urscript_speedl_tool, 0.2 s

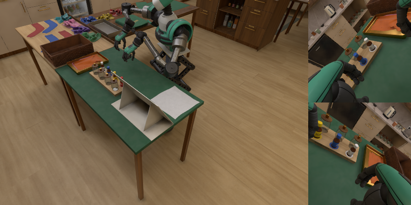R -267 833 1536, 0 100 -1, -85 0 -52, 33, tips 15 23 124, 23 70 126, 6 71 125, -10 41 65, -21 39 60. L -181 832 1360, -1 100 -1, 95 1 30, 33, tips 15 -23 124, 24 -71 125, 7 -71 125, -10 -40 66, -21 -39 59. Base. Camera 1792, 1 69 72, 100 -2 0

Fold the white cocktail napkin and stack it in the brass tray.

speedl(in_tool([0.000, 0.000, 0.000, 0.00, 0.00, 0.00]), a=5) # right
rq_move(166) # right
set_thumb([0.000, 0.000, 0.000]) # right
set_index([0.000, 0.000, 0.000]) # right
set_middle([0.000, 0.000, 0.000]) # right
set_ring([0.000, 0.000, 0.000]) # right
set_little([0.000, 0.000, 0.000]) # right
speedl(in_tool([0.000, 0.000, 0.000, 0.00, 0.00, 0.00]), a=5) # left
rq_move(166) # left
set_thumb([0.000, 0.000, 0.000]) # left
set_index([0.000, 0.000, 0.000]) # left
set_middle([0.000, 0.000, 0.000]) # left
set_ring([0.000, 0.000, 0.000]) # left
set_little([0.000, 0.000, 0.000]) # left
set_base([-0.024, 0.094, 0.06])
